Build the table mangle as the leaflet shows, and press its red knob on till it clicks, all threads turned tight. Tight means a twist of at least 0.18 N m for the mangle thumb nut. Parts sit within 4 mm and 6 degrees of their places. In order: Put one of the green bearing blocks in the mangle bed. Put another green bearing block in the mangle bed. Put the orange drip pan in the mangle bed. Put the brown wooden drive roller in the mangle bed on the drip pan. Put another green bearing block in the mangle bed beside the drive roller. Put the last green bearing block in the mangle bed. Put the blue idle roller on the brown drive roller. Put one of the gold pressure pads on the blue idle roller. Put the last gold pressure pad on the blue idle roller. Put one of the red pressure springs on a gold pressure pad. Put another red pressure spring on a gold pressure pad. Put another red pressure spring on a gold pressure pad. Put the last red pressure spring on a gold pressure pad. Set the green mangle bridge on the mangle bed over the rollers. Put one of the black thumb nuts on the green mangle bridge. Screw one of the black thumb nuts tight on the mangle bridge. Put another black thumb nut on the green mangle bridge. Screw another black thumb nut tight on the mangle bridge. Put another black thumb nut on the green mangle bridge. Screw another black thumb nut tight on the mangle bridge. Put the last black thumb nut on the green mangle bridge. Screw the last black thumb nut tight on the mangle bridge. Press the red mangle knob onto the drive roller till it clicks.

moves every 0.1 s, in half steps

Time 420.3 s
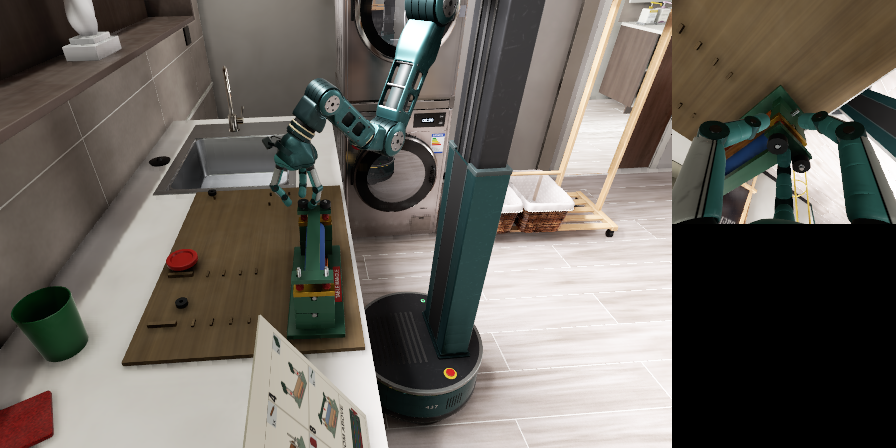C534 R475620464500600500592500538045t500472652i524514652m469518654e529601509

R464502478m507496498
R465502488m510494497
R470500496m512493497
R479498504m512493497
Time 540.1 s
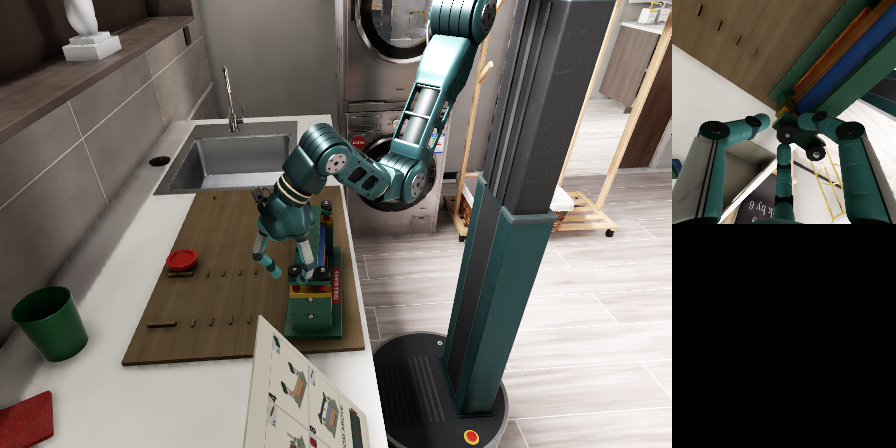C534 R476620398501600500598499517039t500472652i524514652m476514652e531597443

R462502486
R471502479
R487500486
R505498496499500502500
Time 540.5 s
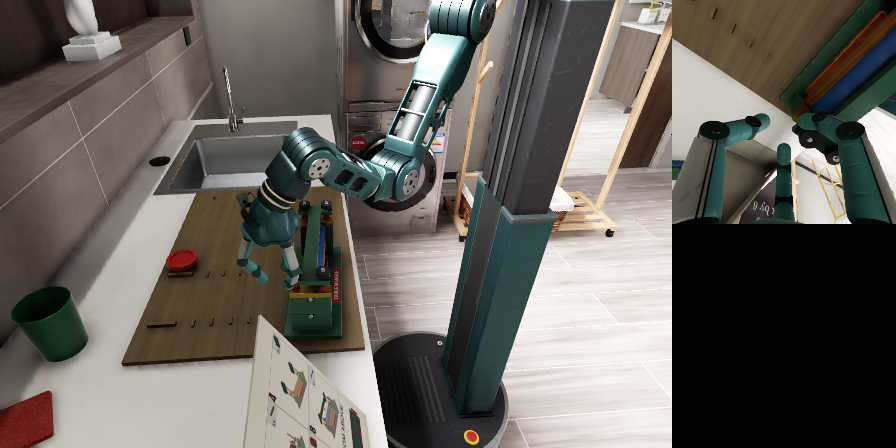C534 R471620395501600500598499517039t500472652i524514652m476514652e527594441

R516500500
R519500499
R522500494
R528500486
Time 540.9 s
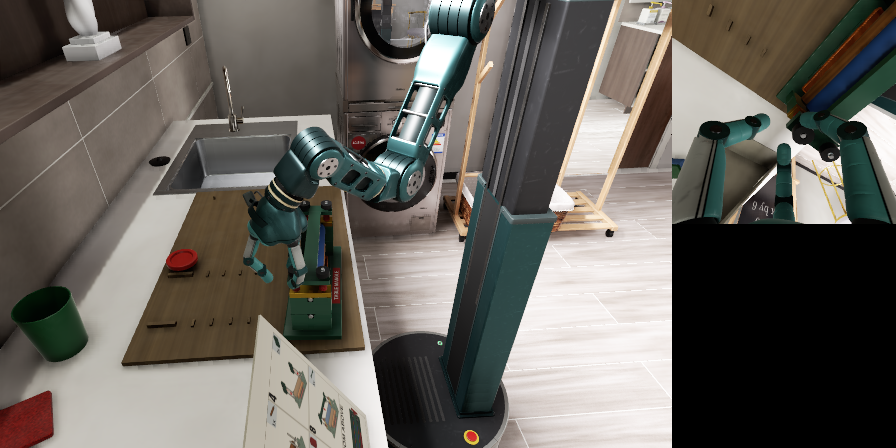C534 R474620396500600500598500518042t500472652i528516653m476514652e529595441

R533500477
R532500472
R526500469i491495498
R517500473i488493497
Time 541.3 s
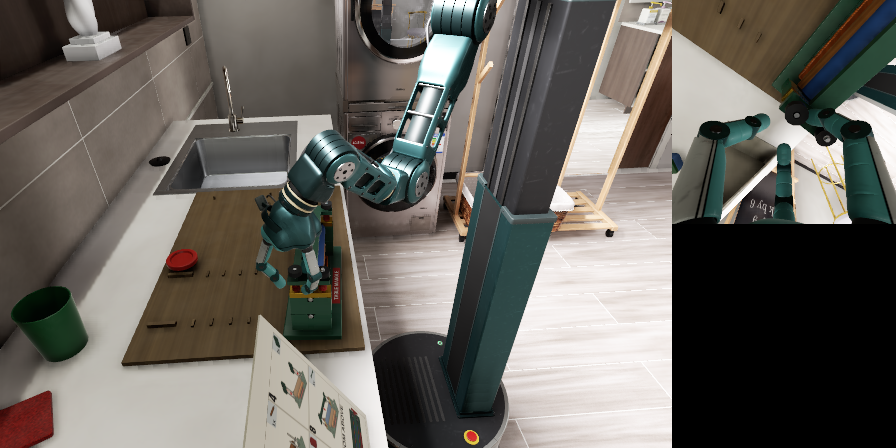C534 R480620391500600500598500518044t500472652i530518654m476514652e532595439

R508502477i487493497
R499502486
R495500493i501500500
R492498498
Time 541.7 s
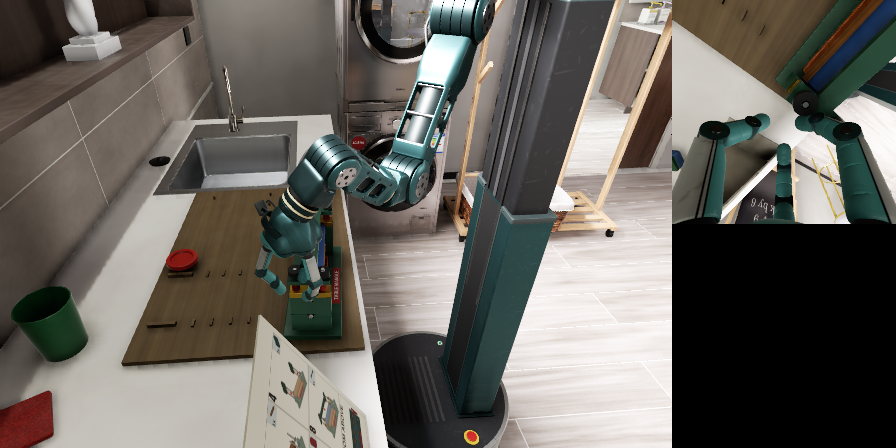C534 R479620388500600500598500518037t500472652i522512652m476514652e532594437

R488498500i504502501
R485500503
R477500508
R471500516
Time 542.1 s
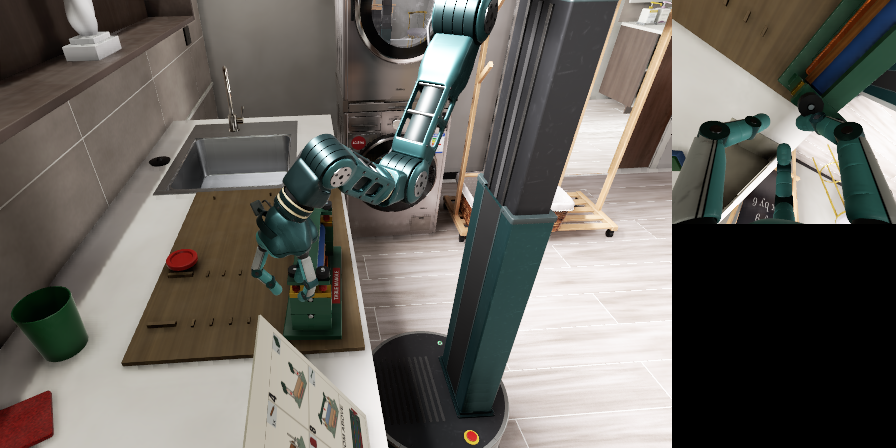C534 R477620388500600499598500517036t500472652i520512651m476514652e530593437

R466500524i504502501
R466502532i508505502
R473506531i512507504
R484508528i514508505
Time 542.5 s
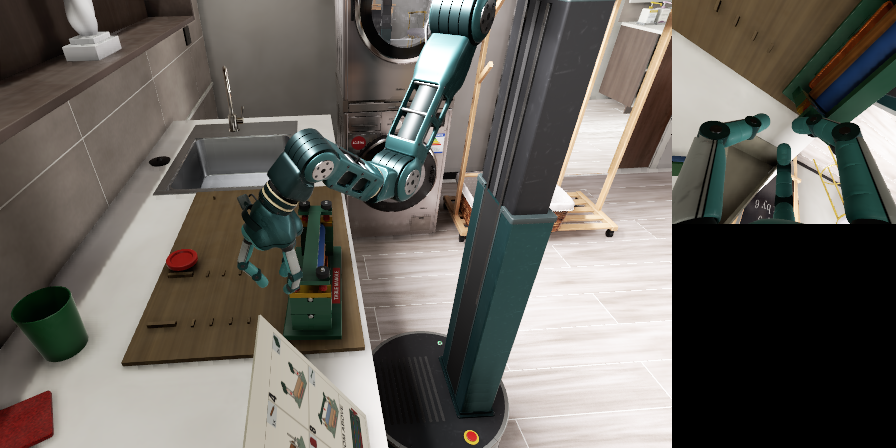C534 R471619392500600500599500517034t500472652i518511650m476514652e527593439

R495506522i515508505
R500504516i512507504
R505500507i500500501
R507500504i495497499
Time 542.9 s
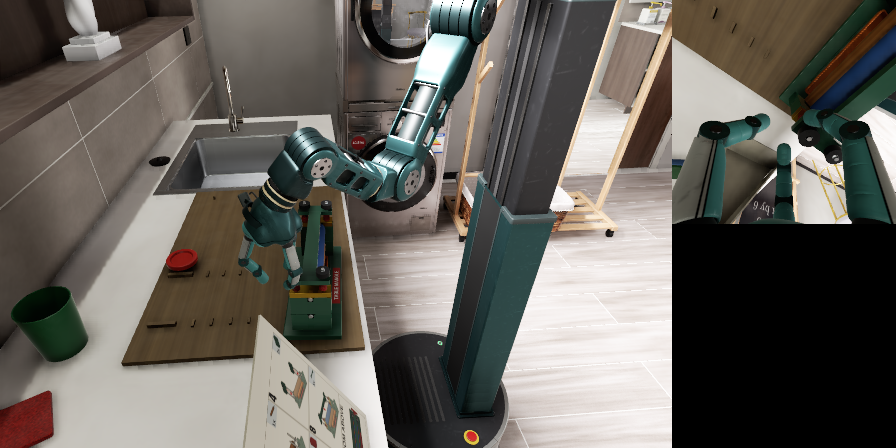C534 R471620395500600500598500517043t500472652i530517654m476514652e528594441

R512500500
R517500498
R523500492i498499499
R528500486i497499499
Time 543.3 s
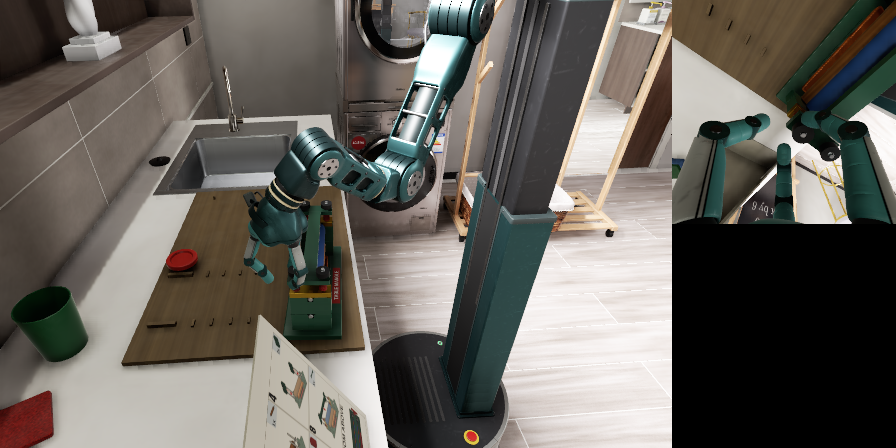C534 R474620395500600500598500518043t500472652i529517654m476514652e529595441

R531500478
R529500473i492495498
R524500470i489494497
R516500472i487492496
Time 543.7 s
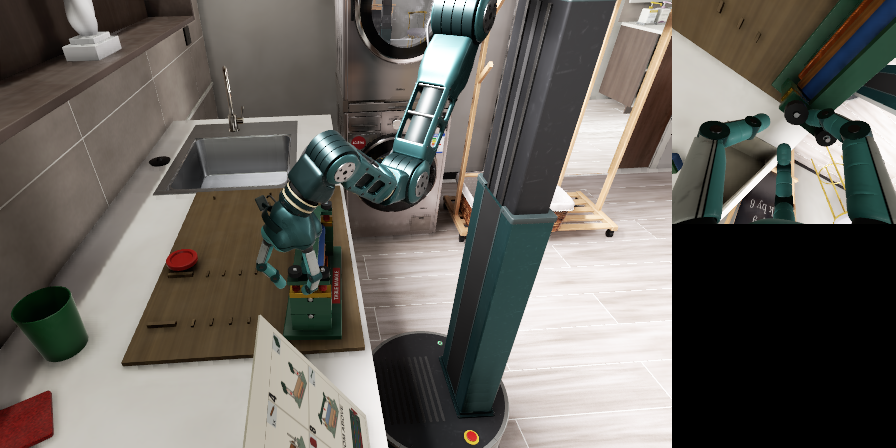C534 R480620391500600500598500518043t500472652i529517654m476514652e532595439

R507500479i487492496
R500500488i491495497
R495500493i501501500
R493498496i505503502
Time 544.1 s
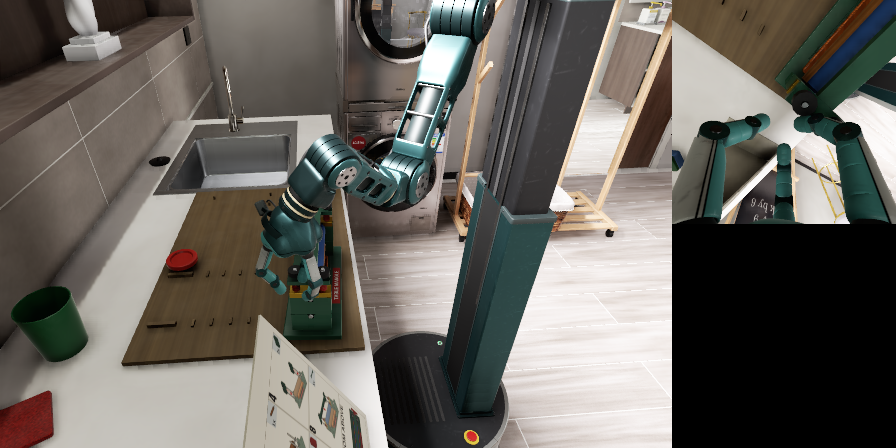C534 R480620388500600500598500518036t500472652i520512651m476514652e532594438

R488498500
R483500502
R477500508
R471502516i502501501
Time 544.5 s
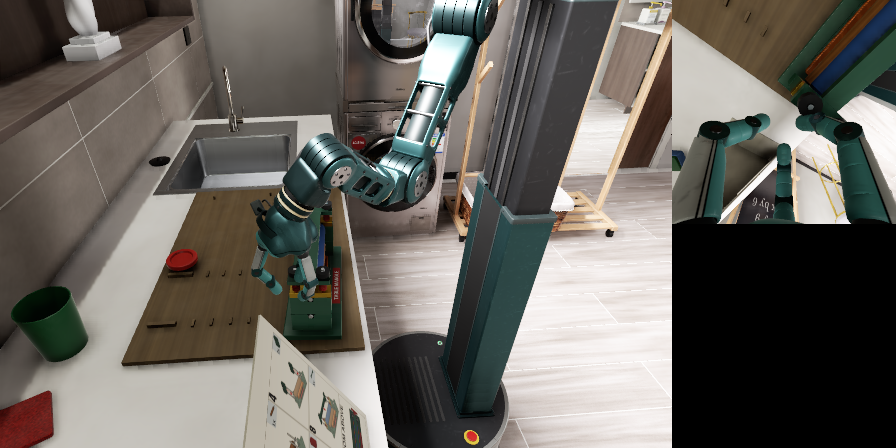C534 R477620388500600500599500517036t500472652i520512651m476514652e530593437

R466502524i504502501
R467504530i508505503
R473506531i512507504
R483508527i514508505
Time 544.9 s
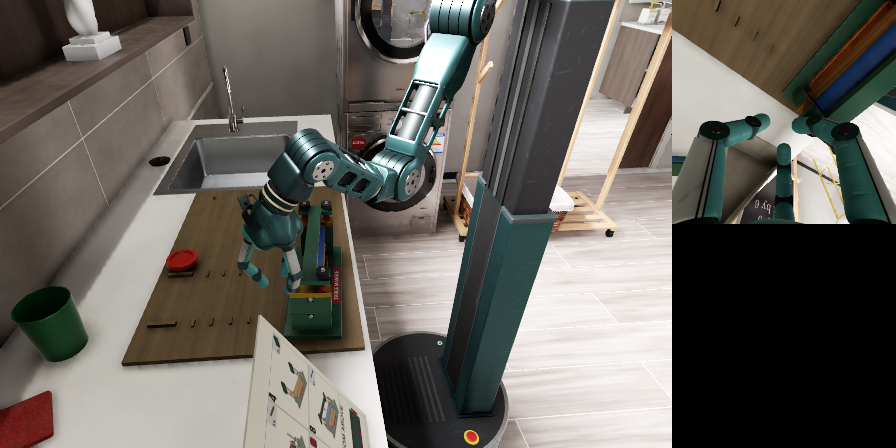C534 R471619392500600500599500517035t500472652i519511650m476514652e527593439

R493506521i514508505
R500504516i512507503
Ri500500499
Ri495497498
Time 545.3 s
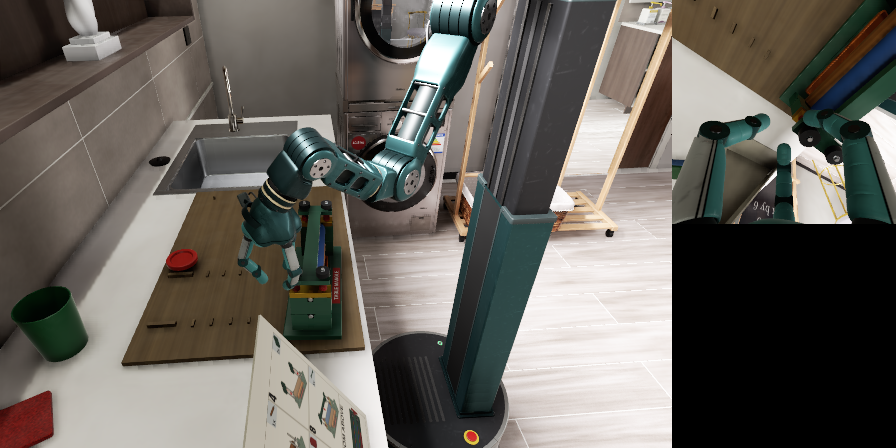C534 R471620395500600500598500517043t500472652i529517653m476514652e527594441

R498500499i494497499
hold
hold
hold
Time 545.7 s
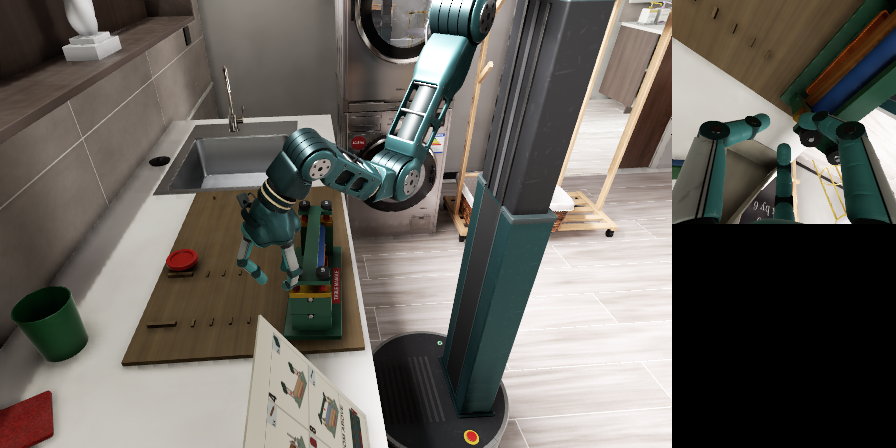C534 R470620395500600500598500518039t500472652i525514653m476514652e527594441

R505498503
R509498505
R512500502
R517500498
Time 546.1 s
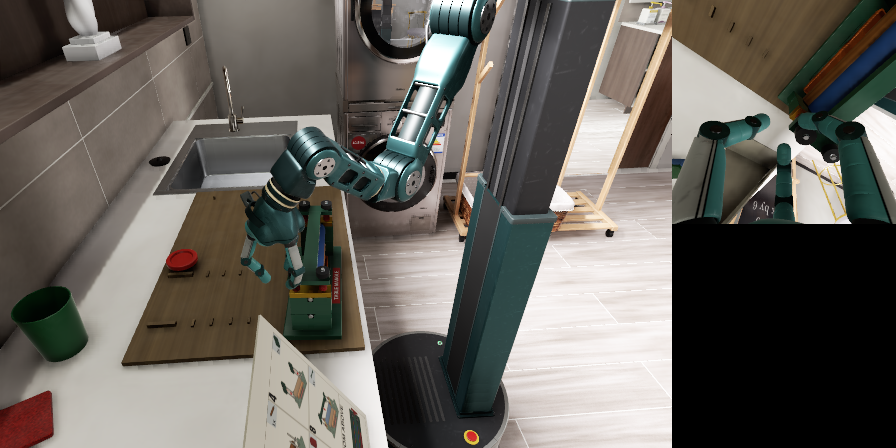C534 R472620396500600500598500517039t500472652i525514653m476514652e528595441

R521500491
R528502486
R532502479
R532500472i494496498
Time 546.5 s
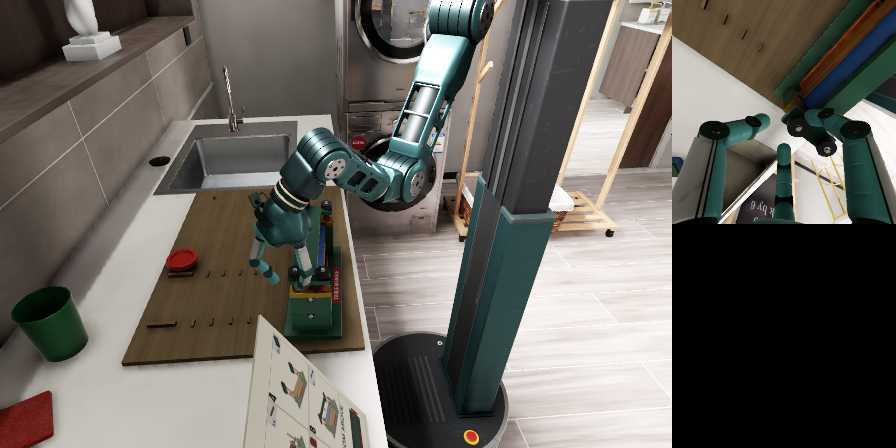C534 R477620394500600500598500518045t500472652i532519654m476514652e531595441

R526500469i491495497
R516500472i488493496
R507500479i488493496
R501500487i492495498
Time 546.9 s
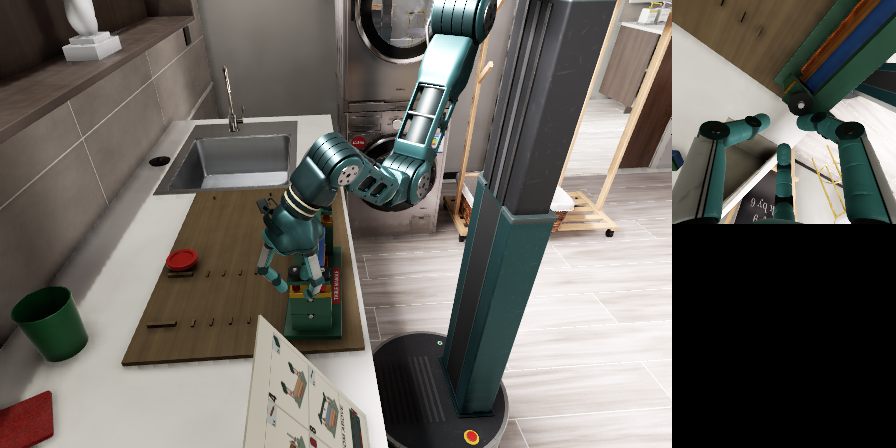C534 R480620389500600500598500518037t500472652i521512651m476514652e532595438

R497500494i500500501
R493500496i504502502
R487500499
R483500502
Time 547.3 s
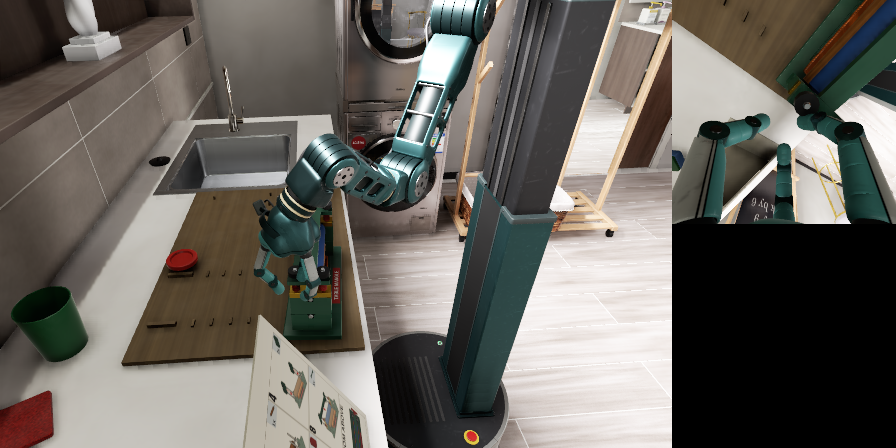C534 R479620388501600500598500518038t500472652i523513652m476514652e531594437

R477500508
R471500516
R466500524i504503501
R467504530i508505502
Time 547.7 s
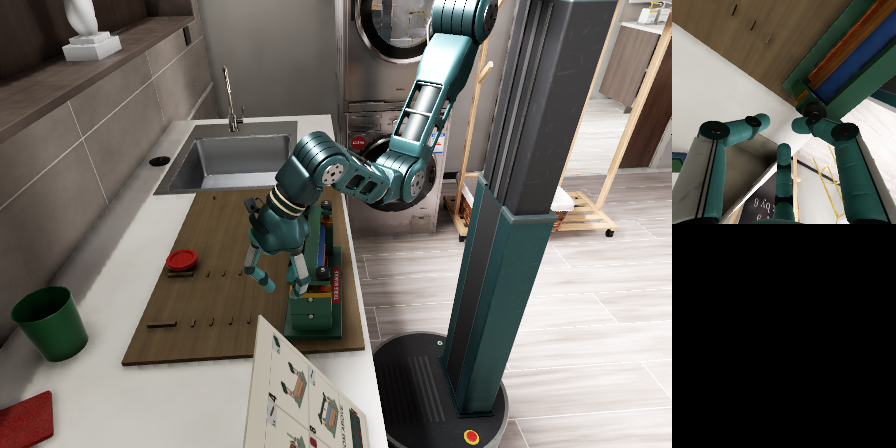C534 R474619390500600500598500517033t500472652i516509649m476514652e529593438

R476506530i511507504
R485506526i513508505
R493506521i514508505
R500504516i512507504
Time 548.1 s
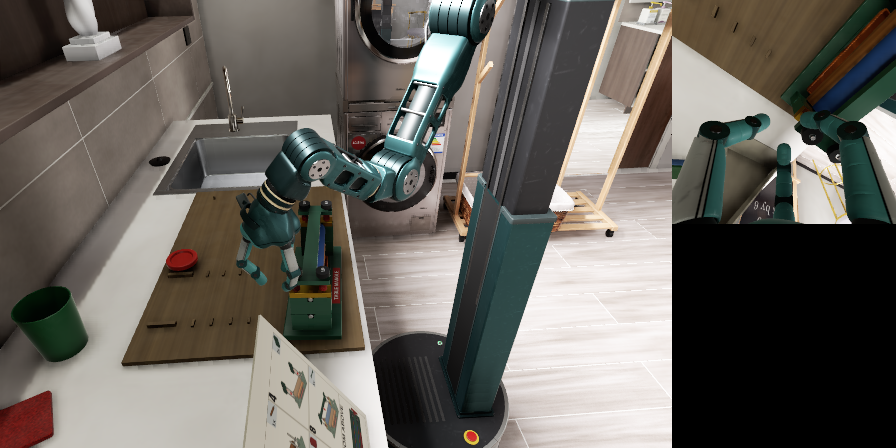C534 R470620395500600500598500517042t500472652i529517654m476514652e527593440

R504500509i501501500
R509500505i495497498
R513500501
R516500495i496498499
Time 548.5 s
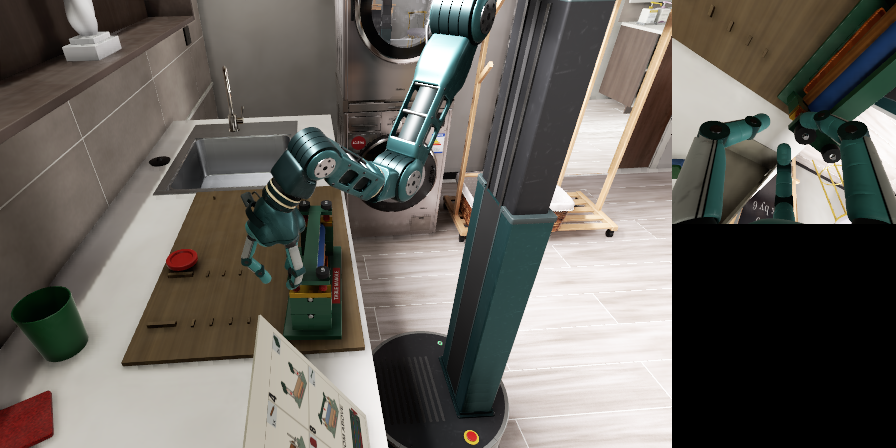C534 R472620395500600500598500517041t500472652i526515653m476514652e528595441

R521500491
R527500485
R531500478i495497499
R531500474i492495498
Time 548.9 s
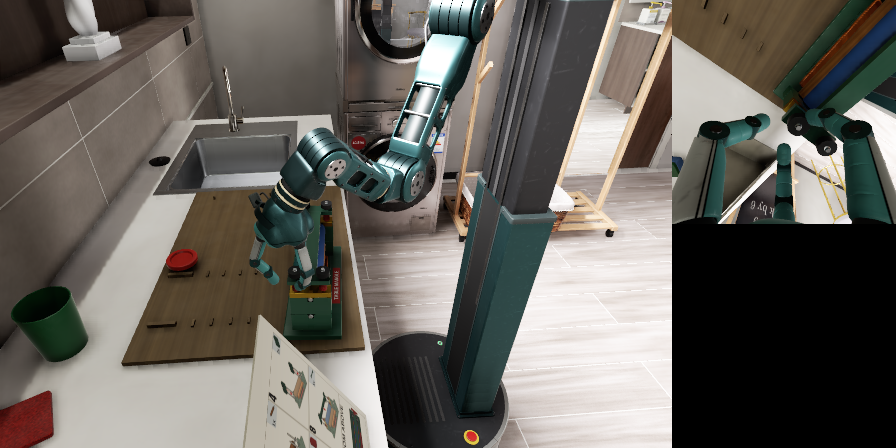C534 R477620394500600500598500518045t500472652i533519654m476514652e531595440

R525500471i489494497
R516500472i487492497
R505500478i487493496
R498500487i492495498
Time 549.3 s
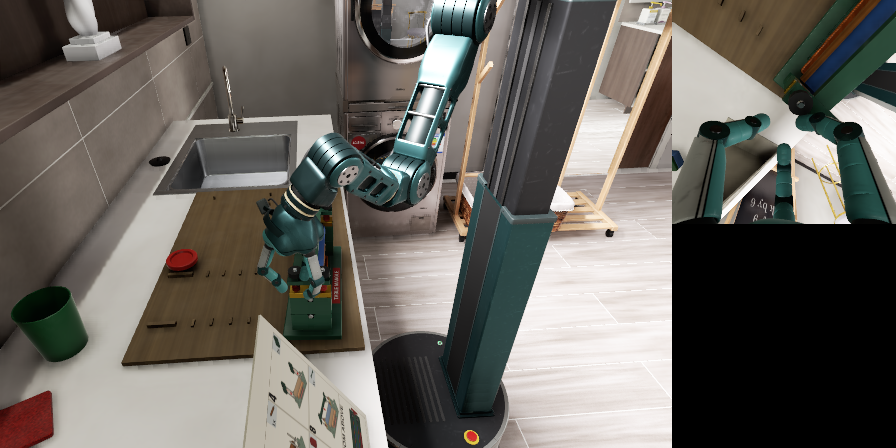C534 R480620389500600500598500518036t500472652i520512651m476514652e532595438

R497500494i501501500
R493498496i505503501
R488498500
R482500504i503502501
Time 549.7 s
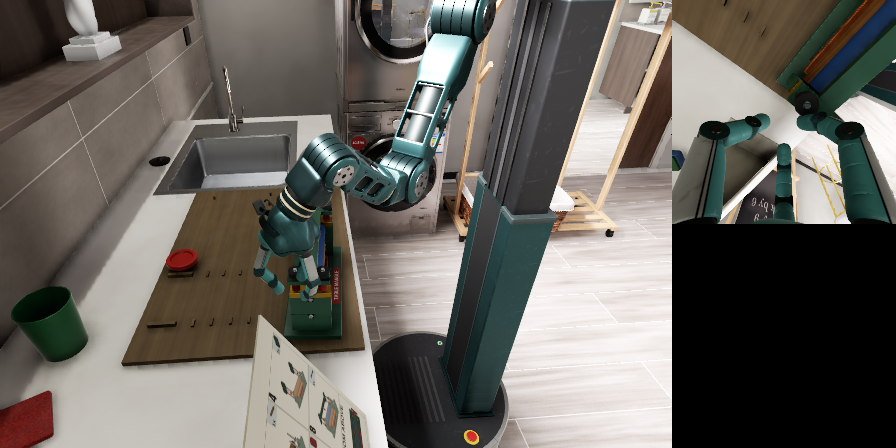C534 R479620388500600500598500518038t500472652i523513651m476514652e531594437

R477502508
R471502516
R468502524i505503502
R470504529i508505503
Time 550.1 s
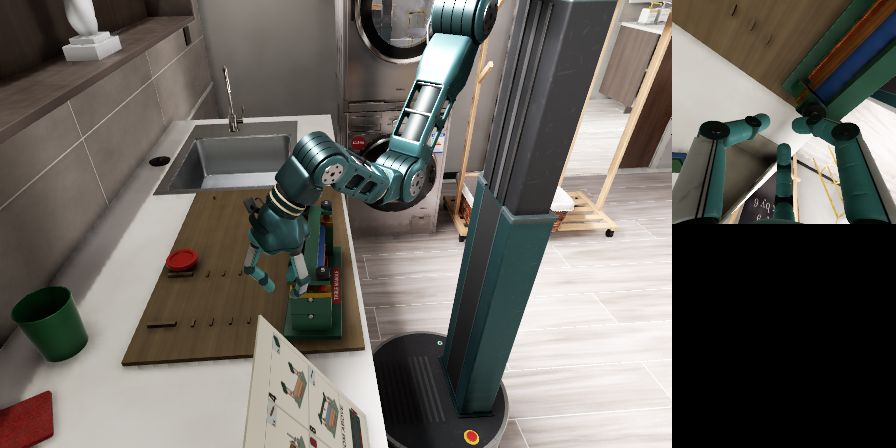C534 R474619390500600500598500517033t500472652i517510649m476514652e529593438

R476504530i511506504
R485506526i513508505
R493506521i513508505
R499504518i512507504
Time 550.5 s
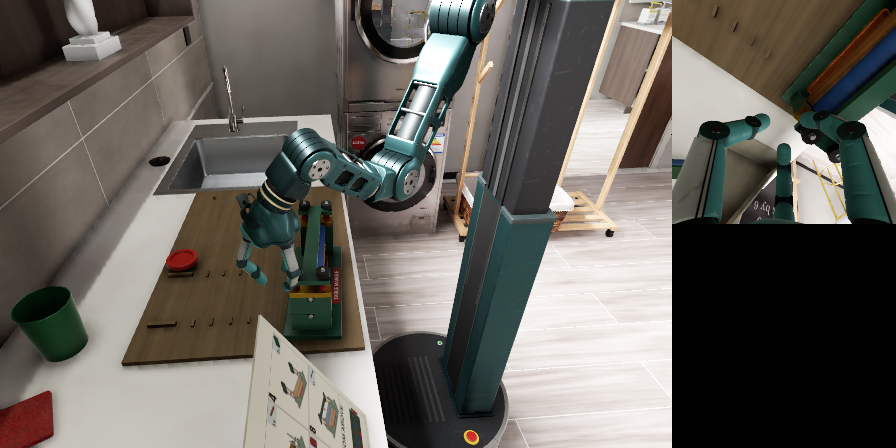C534 R470620395500600500598500517042t500472652i529517654m476514652e527593440

R511500517i502501500
R522500522i496498498
R532502520i494497498
R537504511500494500500
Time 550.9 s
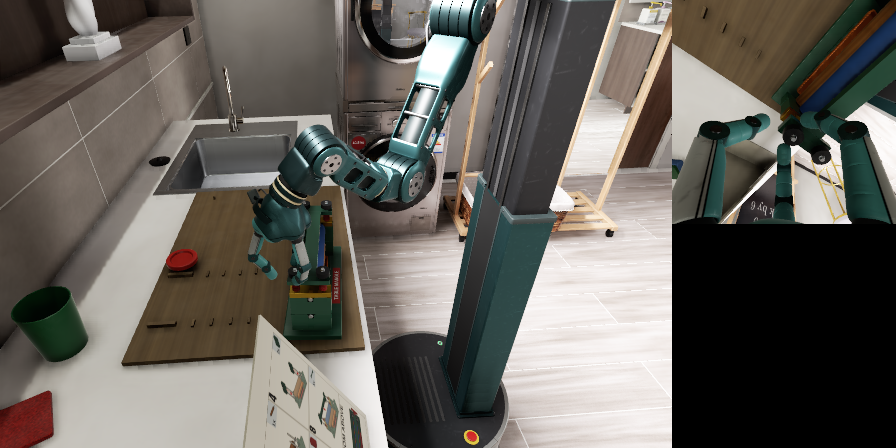C534 R476620399500600500598500518041t500472652i526515653m476514652e530596443

R528502504500462500500
R511500501500432500500
R499500502500448500500
R496500500500480500500
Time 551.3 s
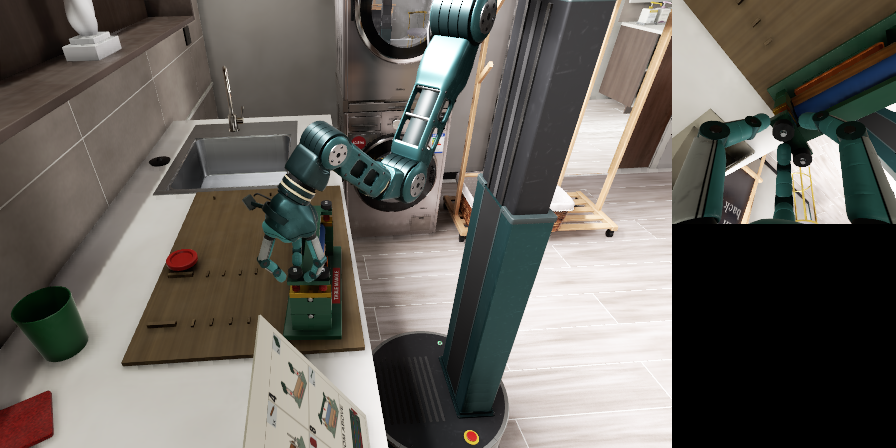C534 R478620399500600500587500550040t500472652i525515653m476514652e532599447

R497500501
R500500500
hold
hold
